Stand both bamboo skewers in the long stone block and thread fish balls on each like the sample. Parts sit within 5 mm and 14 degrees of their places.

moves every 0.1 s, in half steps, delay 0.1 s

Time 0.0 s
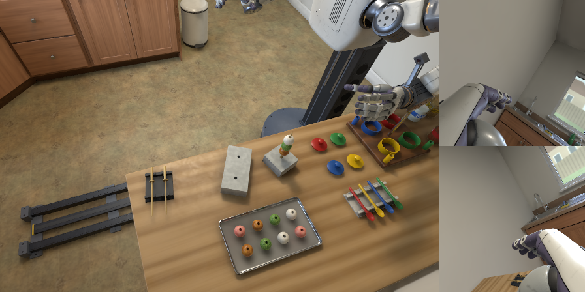C554 R523609479525522406411466468096t515488623i521606624m504606625r487607622l472604602e550662593 L594614380401506516517542589096t515512623i521394624m504394625r487393622l472396602e692560403

hold
B501500502
B505500509
B511500518
B516500527
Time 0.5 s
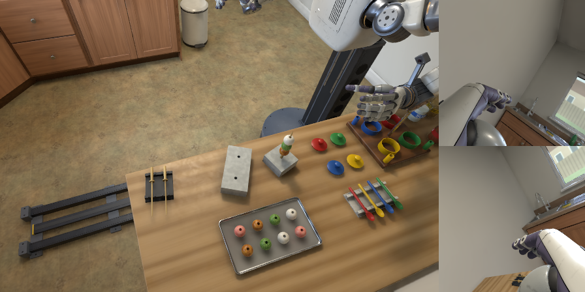C554 R523609476528522406412466466096t515488623i521606624m504606625r487607622l472604602e546662590 L596614378401506513515542589096t515512623i521394624m504394625r487393622l472396602e693560403

B522500536
B527499545
B532497553
B537496560
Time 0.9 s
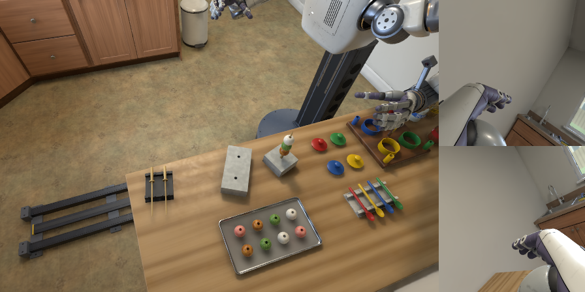C554 R518609457539522411417466456096t515488623i521606624m504606625r487607622l472604602e527662574 L603614370400506501503542591096t515512623i521394624m504394625r487393622l472396602e696560407

B542494565
B545491570
B548488575
B551485580
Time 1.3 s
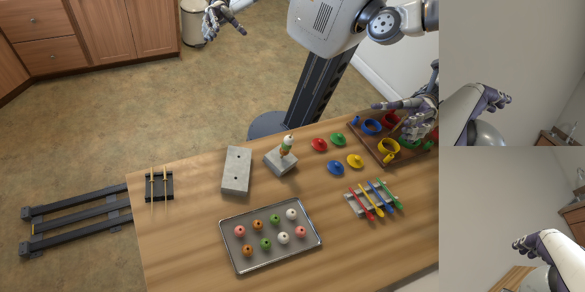C554 R513609429556522420428466440096t515488623i521606624m504606625r487607622l472604602e499662545 L614614360402506481485542589096t515512623i521394624m504394625r487393622l472396602e698560416

B552481583
B553477585
B552474585
B550471585
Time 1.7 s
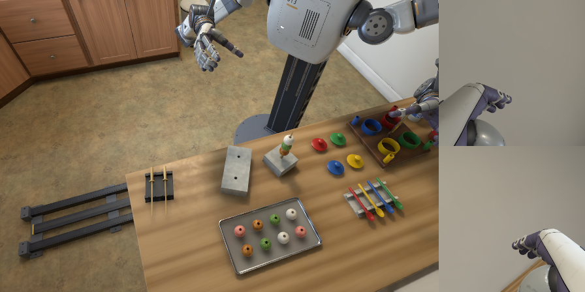C554 R512609398574522436445466424096t515488623i521606624m504606625r487607622l472604602e470662508 L627614356410506458464542583096t515512623i521394624m504394625r487393622l472396602e695560431

B547468584
B543466582
B538466577
B535466574
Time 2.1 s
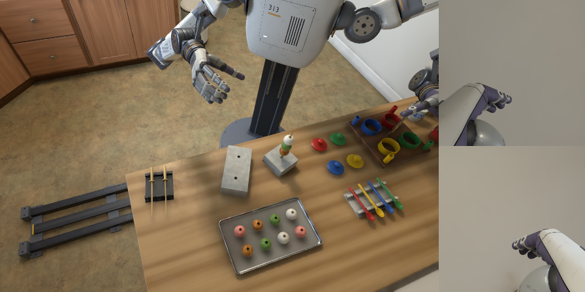C554 R516609375587522456464466413096t515488623i521606624m504606625r487607622l472604602e449662471 L637614361422506437445542572096t515512623i521394624m504394625r487393622l472396602e686560449

B530467569
B525469563
B521472556
B516476548
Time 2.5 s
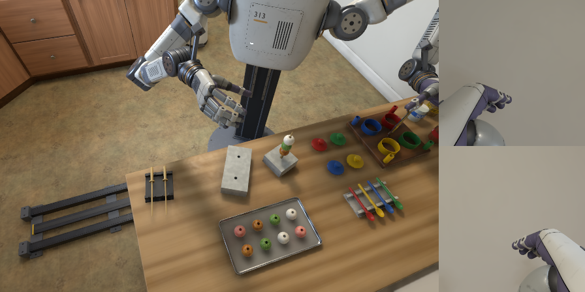C554 R522609361594522473481466408096t515488623i521606624m504606625r487607622l472604602e439662442 L644614370435506424433542561096t515512623i521394624m504394625r487393622l472396602e675560465

B512480540
B509484531
B506488522
B504493514
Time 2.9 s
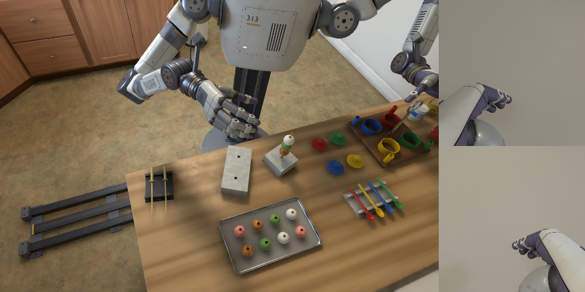C554 R526609355596522482490466406096t515488623i521606624m504606625r487607622l472604602e435662429 L647614376443506418427542554096t515512623i521394624m504394625r487393622l472396602e668560475

hold
hold
hold
hold
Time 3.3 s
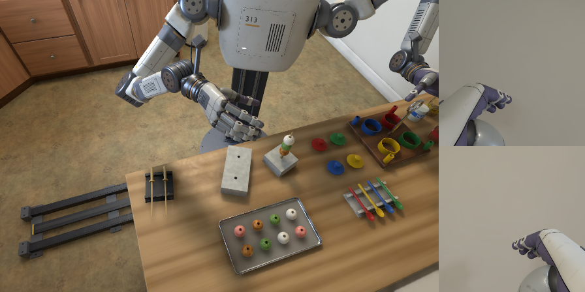C554 R527609355596522483491466406096t515488623i521606624m504606625r487607622l472604602e435662427 L647614377444506417427542553096t515512623i521394624m504394625r487393622l472396602e668560475

hold
hold
hold
hold
hold
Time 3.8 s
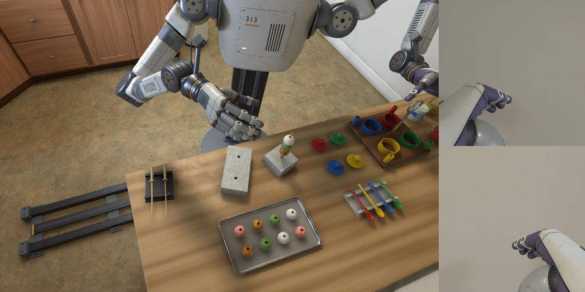C554 R527609355596522483491466406096t515488623i521606624m504606625r487607622l472604602e435662427 L647614377444506417427542553096t515512623i521394624m504394625r487393622l472396602e668560475

Ri499500500m500490500r500497501
Ri497500500m500466493r500476499l501488505
Ri495500500m501445471r501442481l504457504
Ri495500500m502451457r502440455l507438480
Rm501474462r503463450l506451456
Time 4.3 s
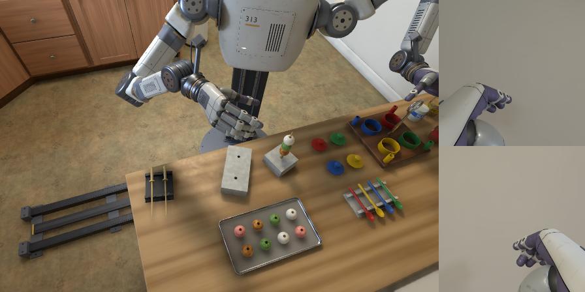C554 R527609355596522483491466406079t515488623i517605624m505559608r488562613l474574609e435662427 L647614377444506417427542553096t515512623i521394624m504394625r487393622l472396602e668560475

Rl503479457
Rm501498493r501499489l500498479
Rm501500495r500500498l501500495
Rr500501496l500500496
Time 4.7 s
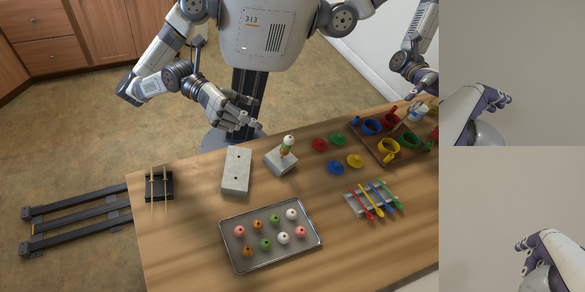C554 R527609355596522483491466406071t515488623i515605624m506543578r490540570l478539563e435662427 L647614377444506417427542553096t515512623i521394624m504394625r487393622l472396602e668560475

Rm500500497
Rl500501497
Rr500500499
hold
hold
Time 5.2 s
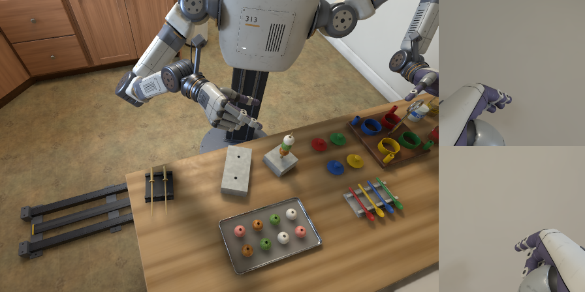C554 R527609355596522483491466406071t515488623i515605624m506543574r490540566l479539559e435662427 L647614377444506417427542553096t515512623i521394624m504394625r487393622l472396602e668560475

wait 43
R494506500506506507500t500503501i500494501
R487512500514512512500t500512502i500483502
R482516501518518520500t500511501i500484501
R479518500521522523500t500512500i500487500
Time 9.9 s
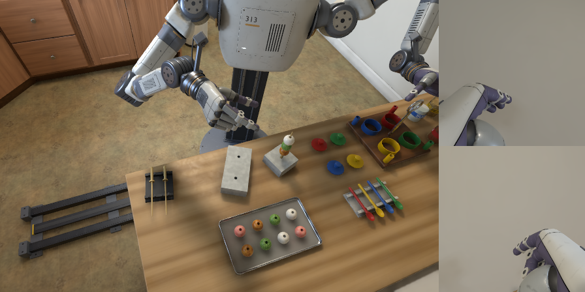C554 R525611355594528480488471405058t515495625i515594625m506543574r490540566l479539559e435661427 L647614377444506417427542553096t515512623i521394624m504394625r487393622l472396602e668560475

R479520500524524524500t500509500i500488500
R479520498526524524500t500511500i500487500
R479522498526524524500t500512500i500488500
R479522498525524526500t500510500i500488500
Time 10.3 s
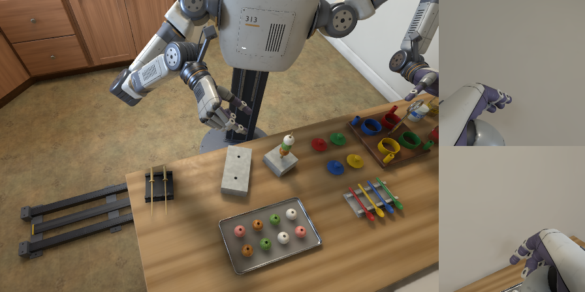C554 R520616354582549470474486404034t515510625i515576625m506543574r490540566l479539559e433654421 L647614377444506417427542553096t515512623i521394624m504394625r487393622l472396602e668560475

R479522498525524526500t500510500i500489500
R479522498525524526500t500509500i500495500
R479524498526524524500t500510500i500496500
R478524496526522524500t500504500i500499500
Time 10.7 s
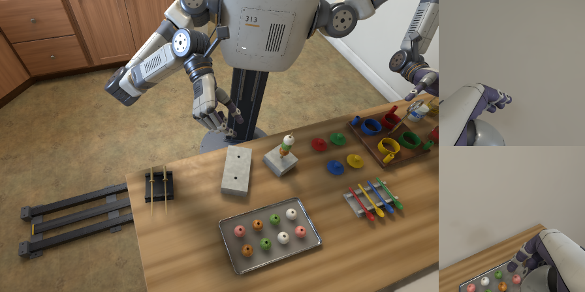C554 R516621354569565468461495408019t515520625i515567625m506543574r490540566l479539559e433648415 L647614377444506417427542553096t515512623i521394624m504394625r487393622l472396602e668560475

R478524496526522524500t500507498i501489497m500500499r500500499l500500499e504446463
R478524496525524526500t500505500i500499500m500501500r499500500l500500501e494430466
R476526497525524526500t501509498i501493498m500500499r500500499l500500499e489422472
R476526497525524526500t501516496i502487496m500500497r500500497l500500498e494422473
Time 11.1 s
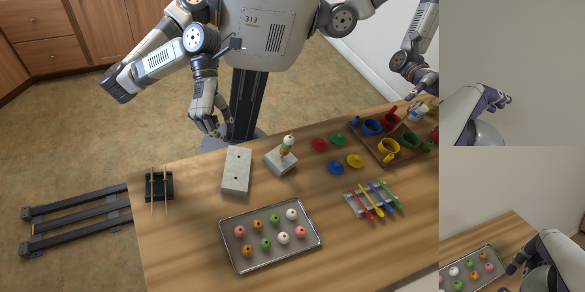C554 R510627353549582471445504417008t516529624i516562625m506544574r490540566l479539559e434634407 L647614377444506417427542553096t515512623i521394624m504394625r487393622l472396602e668560475

R475528495526524524500t499500501i499503501m500500501r500500501l501500500e497426476
R475526495526524524500t499495502r500500501l500500501e500430479
R474528495526522524500m500500502e505432482
R475530495524522524500e513438479
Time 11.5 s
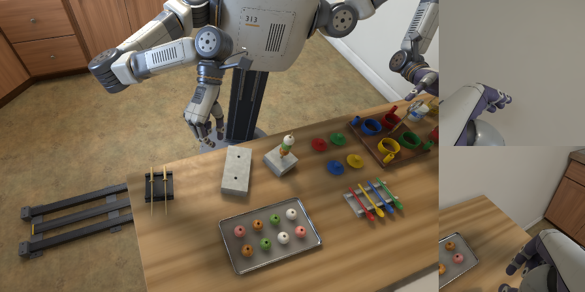C554 R504633353531593480431507428008t515530624i515563625m506544574r490540566l478539559e433620403 L647614377444506417427542553096t515512623i521394624m504394625r487393622l472396602e668560475

R475532493524524524500e513438481
R475530493526524524500e515432481
R473532494526522524500e517428487
R471536494526522525500e523434485 Le498502501
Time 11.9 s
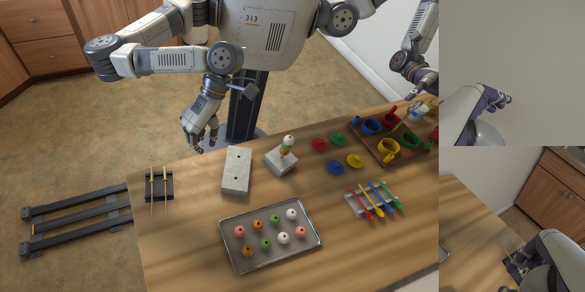C554 R498640352513599494419507441009t515529625i515564626m506544574r490540566l478539559e436607399 L647614377444506417427542553096t515512623i521394624m504394625r487393622l472396602e667561476

R469532493525524526500e527434486
R469534493524524524500e531444484
R466540491524524524500e537458483
R466538491526524524500e540462482
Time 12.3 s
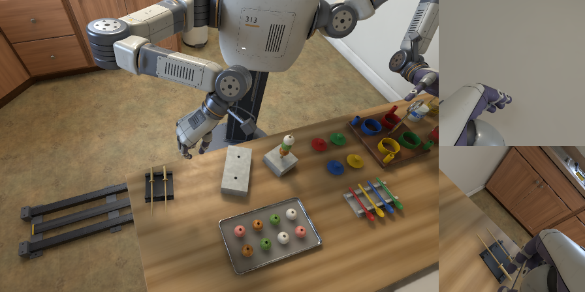C554 R491647351496599510410501457009t515529625i515564626m506544574r490540566l478539559e442595396 L647614377444506417427542553096t515512623i521394624m504394625r487393622l472396602e668560475

R464542492526524524500e544470480
R462544493524522524500e546478480
R460546491524522524500e546486480
R457550490524522524500e549498477
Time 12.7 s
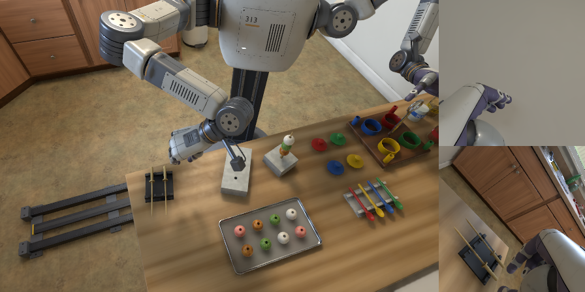C554 R482656351483594529405492471009t515529625i515564626m506544574r490540566l478539559e451591392 L647614377444506417427542553096t515512623i521394624m504394625r487393622l472396602e668560475

R455552490524524524500e551508476
R453554491523522522500e549520477
R458546492518518520500e542522481
R467536493513512515500e533520486
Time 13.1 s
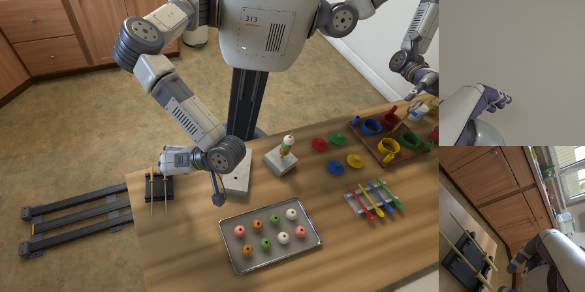C554 R473666349475585547403481484009t515529625i515564626m506544574r490540566l478539559e461594387 L647614377444506417427542553096t515512623i521394624m504394625r487393622l472396602e668560475

R482520497507508508500
R494508500
hold
hold
R496516507500498500500
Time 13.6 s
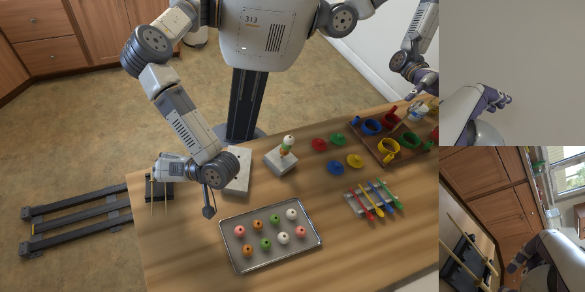C554 R471668349474582550403478487009t515529625i515564626m506544574r490540566l478539559e463595386 L647614377444506417427542553096t515512623i521394624m504394625r487393622l472396602e668560475

R493530517t500502500i500499500
R490542522t500505499i500496499m500500499r500500499l501500499
R491542517500498500500t500502500i500499500m499500500r500500501l501500500
R495542510t500503499i500497499m500500499r500500499l500500499
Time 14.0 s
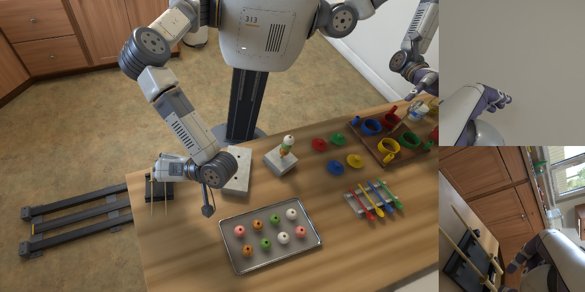C554 R469674352473582550404477486005t515532624i515562625m506544574r490540565l479539559e461599387 L647614377444506417427542553096t515512623i521394624m504394625r487393622l472396602e668560475

R499534502m500500498r500500498l500500499
R500526500m501500500r500500499l500500501
R500518500m500500499r500500499l501500500
Rm500500499l500500499
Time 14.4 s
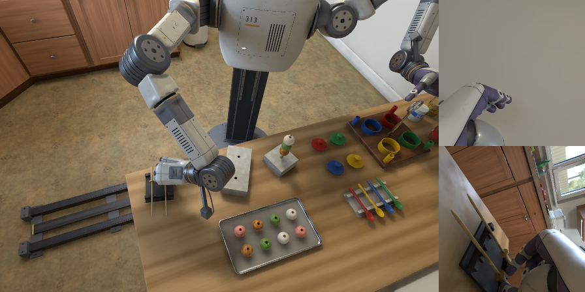C554 R469681353473582550404477485002t515534623i516560624m507544573r490540565l479539559e462602386 L647614377444506417427542553096t515512623i521394624m504394625r487393622l472396602e668560475

R500502500m500500498r500500498
Rm500500498l500500498
Rt500502501i500499501m500500502r500500502l500500502
Rr500500503
Rt500503501i500498501
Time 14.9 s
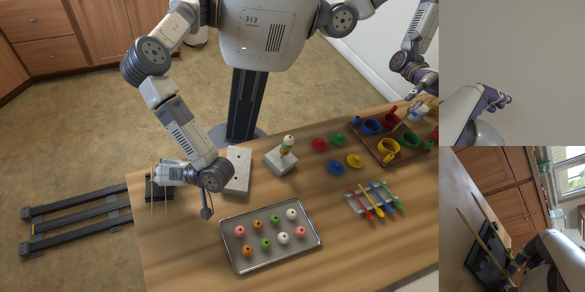C554 R469682353473582550404477485002t515534624i516560625m507544571r490540563l478539557e462602386 L647614377444506417427542553096t515512623i521394624m504394625r487393622l472396602e668560475

Rt500504500i501496500
Rt500505500i501495500
Rt500502500i500498500
Rt500503499i500496499m500500499r500500499l501500499
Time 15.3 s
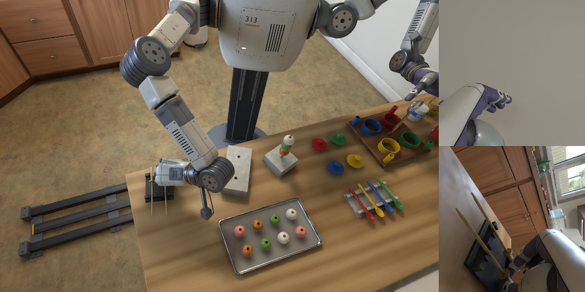C554 R469681353473582550404477485000t515538625i516557626m507544574r490540566l478539560e462602386 L647614377444506417427542553096t515512623i521394624m504394625r487393622l472396602e668560475

Rm500500498r500500498l501500498
hold
Rm500500498r500501498l500500498
hold
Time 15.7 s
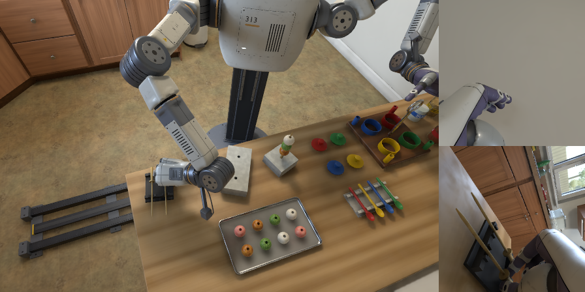C554 R469681353473582550404477485000t515538625i516557626m507544571r490541563l479539557e462602386 L647614377444506417427542553096t515512623i521394624m504394625r487393622l472396602e668560475

hold
R501484502491500497500
R501466504478498496500
R499448504467498493500
R500442506462498493500
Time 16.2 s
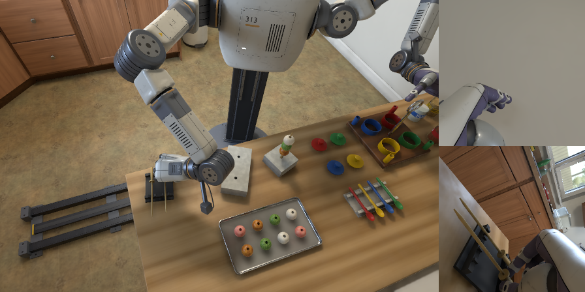C554 R469676353475589539403478487000t515537625i516557626m507544571r490541563l479539557e457596389 L647614377444506417427542553096t515512623i521394624m504394625r487393622l472396602e668560475

R507444508462498491500
R516452512462498491500
R526464517462498491500
R535474521460500491500
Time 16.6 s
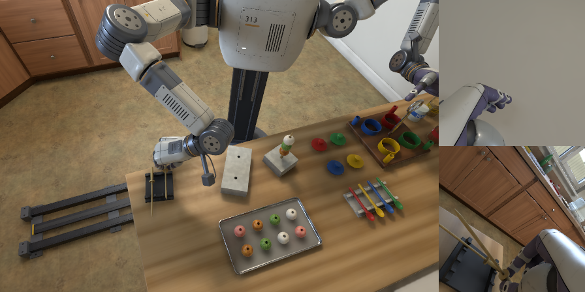C554 R472667354480597512402481491000t515537625i516557626m507544571r490541563l479539557e448587395 L647614377444506417427542553096t515512623i521394624m504394625r487393622l472396602e668560475

R545482526460500493500
R550488529460498493500
R554492528462498491500
R554494528462498491500e517488495
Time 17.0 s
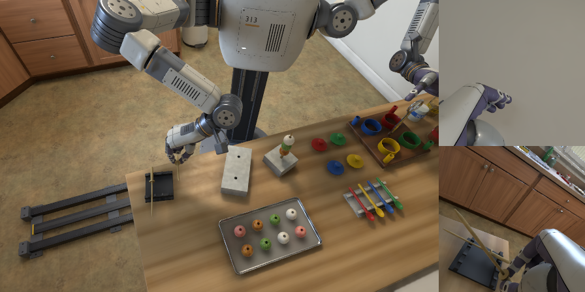C554 R482664359485598485401484495000t515537625i516557626m507544571r490541563l479539557e448584396 L647614377444506417427542553096t515512623i521394624m504394625r487393622l472396602e668560475

R554496528460498491500e524494489
R555498529460498491500e533498484
R555502529462498491500e549488481
R554502528462498491500e563486479
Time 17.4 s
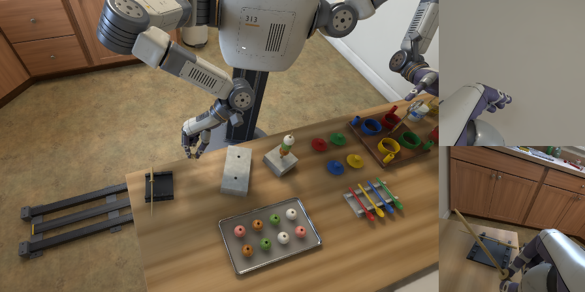C554 R493663363491590458401489497000t515537625i516557626m507544571r490541563l479539557e454583393 L647614377444506417427542553096t515512623i521394624m504394625r487393622l472396602e668560475

R554502528460498491500e575490478
R554506528460498491500e585494477
R554508528460498491500e591506475
R554508526460500491500e586526474
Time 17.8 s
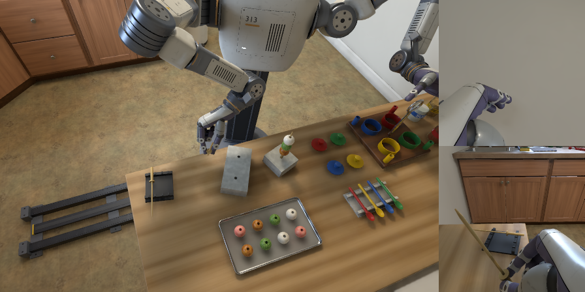C554 R504663368497575434400494498000t515537625i516557626m507544571r490541563l479539557e471581388 L647614377444506417427542553096t515512623i521394624m504394625r487393622l472396602e668560475

R554512528462500491500e582542475
R551512524462498493500
R544510520469498493500
R534508515475498495500e558526493
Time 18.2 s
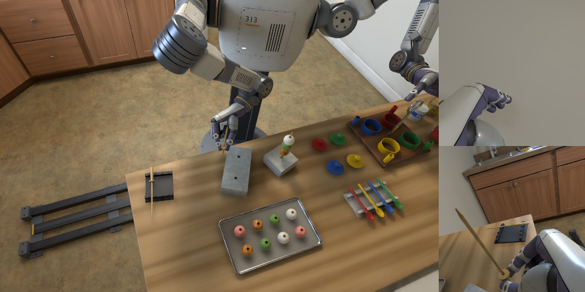C554 R515665372501556417400499497000t515537625i516557626m507544571r490541563l479539557e487590384 L647614377444506417427542553096t515512623i521394624m504394625r487393622l472396602e668560475

R517504509487500498500e539510499
Re519500501
hold
hold
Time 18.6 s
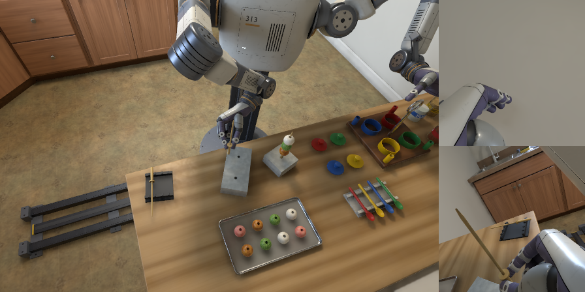C554 R517665373502551414400500498000t515537625i516557626m507544571r490541563l479539557e492591384 L647614377444506417427542553096t515512623i521394624m504394625r487393622l472396602e668560475

hold
R515502500
R532504501e532504503
R542508500498500501500e545506503
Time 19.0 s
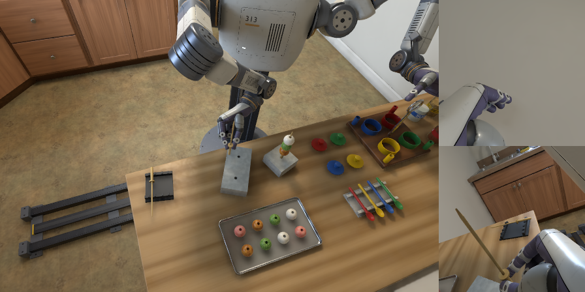C554 R520665373502551414400500498000t515537625i516557626m507544571r490541563l479539557e495592384 L647614377444506417427542553096t515512623i521394624m504394625r487393622l472396602e668560475

R540510501e543508504
R527510500e528512502
R515510500t501503499m500500499r500500499e517508501
hold
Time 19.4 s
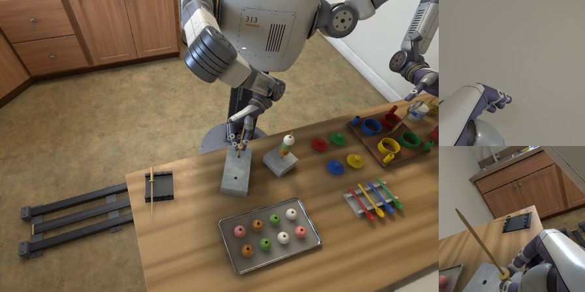C554 R526667373502550414400499498000t515537625i516557626m507544571r490541563l479539557e501594384 L647614377444506417427542553096t515512623i521394624m504394625r487393622l472396602e668560475

hold
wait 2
R500500500
R498502501
R498506501
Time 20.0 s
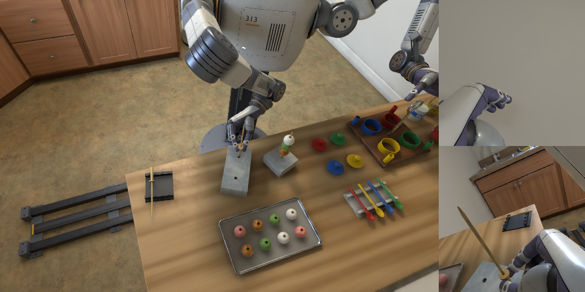C554 R526668373502550414400499498000t515537624i516557626m507544570r490541562l479539557e501594384 L647614377444506417427542553096t515512623i521394624m504394625r487393622l472396602e668560475

R500510500
R500510500
R500510500
hold
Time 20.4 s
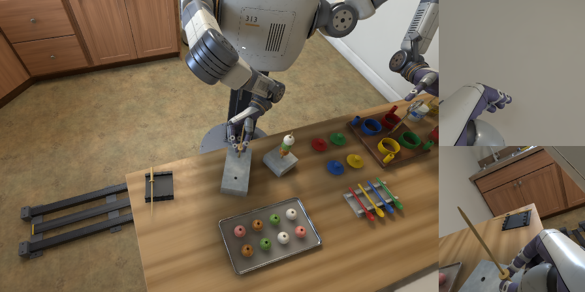C554 R526669373502550414400499498000t515537624i516557626m507544570r490541562l479539557e502595384 L647614377444506417427542553096t515512623i521394624m504394625r487393622l472396602e668560475

hold
hold
R500506500510500499500e482510497
R499510498521500500500e458516492
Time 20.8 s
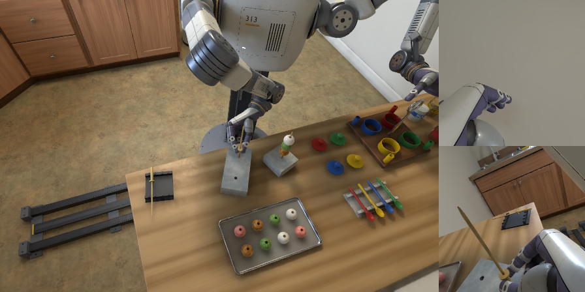C554 R526670373502551414400499497000t515537624i516557626m507544570r490541562l479539557e501596384 L647614377444506417427542553096t515512623i521394624m504394625r487393622l472396602e668560475

R499510496525500501500e452518492
R499510496525500501500e452522494
R501510498525500501500e452524494
R501510498525498501500e455530497
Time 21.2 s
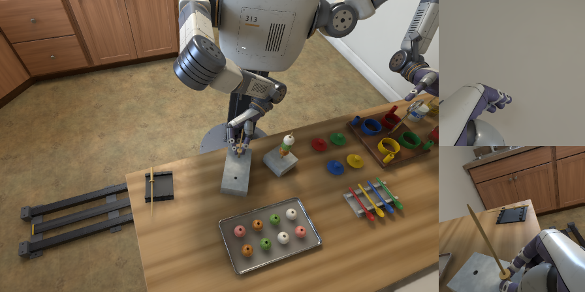C554 R526673373502565424400500498000t515537624i516557626m507544570r490541562l479539557e491600382 L647614377444506417427542553096t515512623i521394624m504394625r487393622l472396602e668560475

R501508498517498501500e468522497
R499506498506500500500t500502499i500498499e487516500
Rt500501500i500499500e496508499
R500502500t500499500i500501500
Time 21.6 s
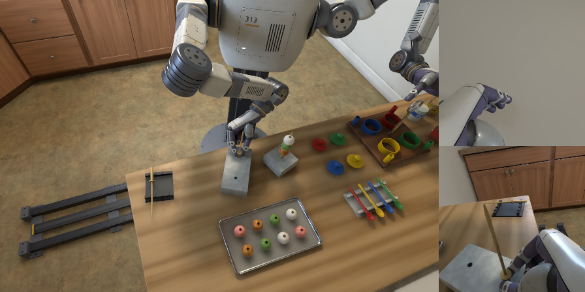C554 R526674373501572431400500497000t515537624i516557626m507544570r490541562l479539557e487604382 L647614377444506417427542553096t515512623i521394624m504394625r487393622l472396602e668560475

Rt500497500i500503500
Rt500495500i499505500
Rt500488500i499512500m500500502r500500502l500500501
Rt500491500i499509500l500500502
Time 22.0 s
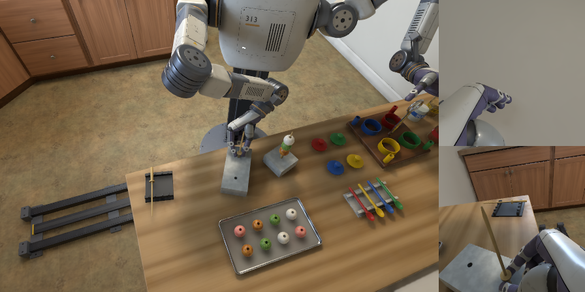C554 R526675373502572430400500497002t515534625i516560626m507544570r490541562l479539557e487604382 L647614377444506417427542553096t515512623i521394624m504394625r487393622l472396602e668560475

Rm500500502
Rm499500502r500500502l500500502
hold
Ri500500499m500500502r500499501
